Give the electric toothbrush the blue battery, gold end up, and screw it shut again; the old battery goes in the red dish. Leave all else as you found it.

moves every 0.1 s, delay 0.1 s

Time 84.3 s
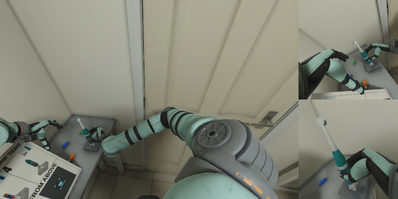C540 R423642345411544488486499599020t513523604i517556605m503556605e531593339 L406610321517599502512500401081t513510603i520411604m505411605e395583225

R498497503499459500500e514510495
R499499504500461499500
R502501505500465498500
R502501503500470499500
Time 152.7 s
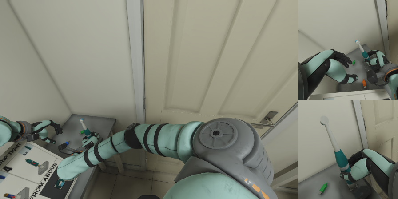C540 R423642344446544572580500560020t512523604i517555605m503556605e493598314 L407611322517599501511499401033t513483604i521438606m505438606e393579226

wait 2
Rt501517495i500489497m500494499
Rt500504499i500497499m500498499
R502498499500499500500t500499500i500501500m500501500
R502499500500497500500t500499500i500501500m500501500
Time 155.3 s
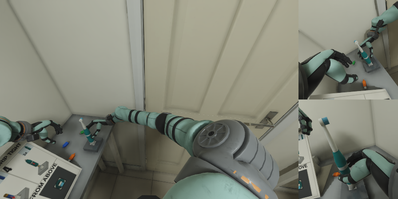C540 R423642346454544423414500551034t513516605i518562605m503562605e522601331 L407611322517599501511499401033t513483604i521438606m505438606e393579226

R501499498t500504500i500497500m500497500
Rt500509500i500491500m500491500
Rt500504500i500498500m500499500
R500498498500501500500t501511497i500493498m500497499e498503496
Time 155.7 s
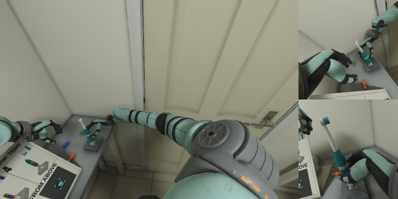C540 R423642346454544423414500552025t513520605i518558605m503558605e522601331 L407611322517599501511499401033t513483604i521438606m505438606e393579226

Rt502520493i499488496m500494497e498504496
R501498499500502500500t502525490i499483494m501491497
R502499498500510500500t502523492
R503498497500519500500i499482495
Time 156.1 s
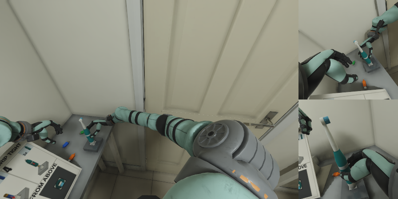C540 R423643346451544425416500555021t513524603i517557605m503557604e526603330 L407611322517599501511499401033t513483604i521438606m505438606e393579226

R504498497500523500500e531500506
R503498496500524500500t502523491
R500497493500524501500
R500496493500528502500e489455529
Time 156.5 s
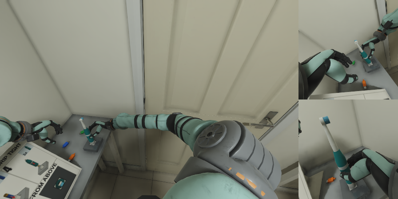C540 R423642345429544446440500580020t512524604i517557605m504557605e535596338 L407611322517599501511499401033t513483604i521438606m505438606e393579226

R503498497500534501500
R505501497500537498500e482498499
R502500493500538498500
R501500493500538499500
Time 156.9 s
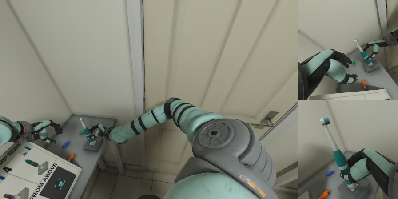C540 R424642345411543487486500599020t513524604i517557605m504557605e528591339 L407611322517599501511499401033t513483604i521438606m505438606e393579225

R499500493500538500500
R498500493500539500500
R497501493500539499500e449512467
R497500494500534499500e451504468
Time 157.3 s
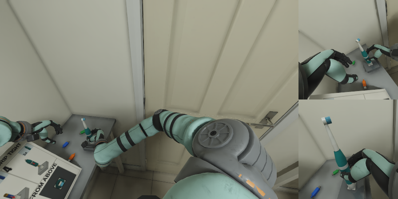C540 R424643345418544537541500591020t513524604i517557605m504557605e511599328 L407611322517599501511499401033t513483604i521438606m505438606e393579226

R497500495500527499500e459501471
R498500496500522500500e467499473
R499500497499519500500
R500500498499516500500
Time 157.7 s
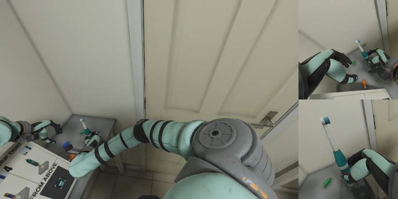C540 R424643344438543565572500569020t512525603i517557606m504558605e497599317 L407611322517599501511499401033t513483604i521438606m505438606e394579226

R501500498499513499500t504521492i500482493m499491496
R501500498499509499500
hold
hold
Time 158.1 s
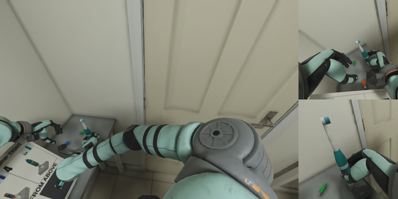C540 R424643344449544574582500557020t512525603i518558606m503558605e492598312 L407611322517599501511499401033t513483604i521438606m505438606e393579226

hold
R501498500500500500500
hold
hold
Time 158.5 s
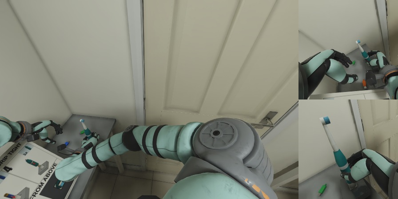C540 R424643344448544574582500557020t512525603i518557605m503558605e492598312 L407611322517599501511499401033t513483604i521438606m505438606e393579226

R501499499
R501499499500500500500t503515495i499487496m501494498
R502499500500498500500t501504499i500496499m500498499
R502500500500496500500t500499500i500501500m500501500
R501499500500496500500t500499500i500502500
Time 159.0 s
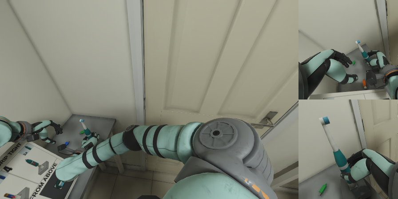C540 R424643344447544572581500559022t512523603i518558606m503558605e493598314 L407611322517599501511499401033t513483604i521438606m505438606e393579226

R503497498500497500500t500499500i500502500m500502500
R508492491t500498500i500502500m500502500
R513487485500499500500t500493500i500505500m500506500
R516482484500496500500t500487501i500510500m500512501
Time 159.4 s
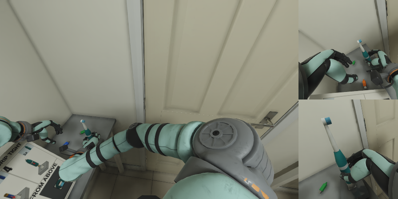C540 R426641341444544570578500562026t512522603i518561606m503560605e496597318 L407611322517599501511499401033t513483604i521438606m505438606e393579226

R516480485500492500500t500483501i500514500m500516501e509483524
R516481488500488500500m501511501
R514481491500485500500
R513480492500484500500t501496500m500501499
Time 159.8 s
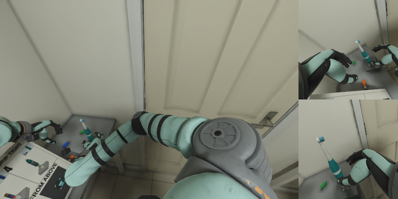C540 R432634335434544561568500573057t512506604i518574606m503575606e502591329 L407611322517599501511499401033t513483604i521438606m505438606e393579226

R514480492500483500500m500500499
R514479492501483500500
R513479492501484500500e524488518
R512480492500485500500e523488516
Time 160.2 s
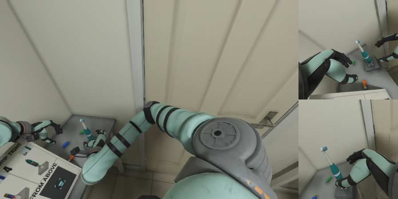C540 R437625331421544542547500588060t513503604i518575606m503576605e513586338 L407611322517599501511499401033t513483604i521438606m505438606e393579226

R511483493500487500500e522490513
R509487494501490500500
R506490495500493501500
R503495497500496501500
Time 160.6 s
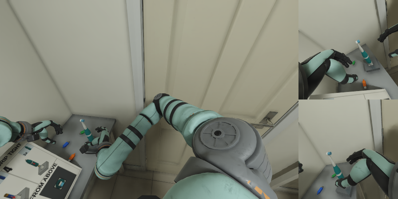C540 R441619328415544528531500595060t513503604i518575606m503576605e521582342 L407611322517599501511499401033t513483604i521438606m505438606e393579226

hold
hold
R500498499
hold
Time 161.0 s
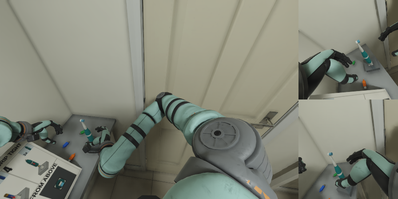C540 R441619328414544526528500596060t513503604i518575606m503576605e521582343 L407611322517599501511499401033t513483604i521438606m505438606e393579226

hold
hold
hold
hold
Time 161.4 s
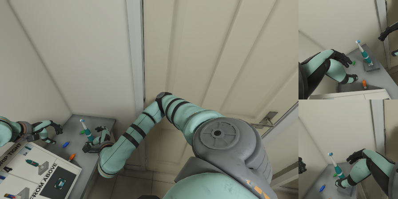C540 R441618328414544526529500596060t513503604i518575606m503576605e521582343 L407611322517599501511499401033t513483604i521438606m505438606e393579226

hold
hold
hold
hold
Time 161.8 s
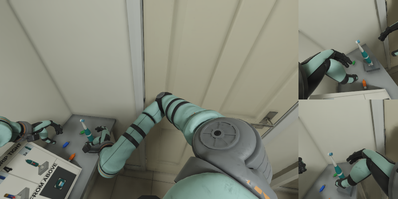C540 R441618328414544526529500596060t513503604i518575606m503576605e521582343 L407611322517599501511499401033t513483604i521438606m505438606e393579226

done
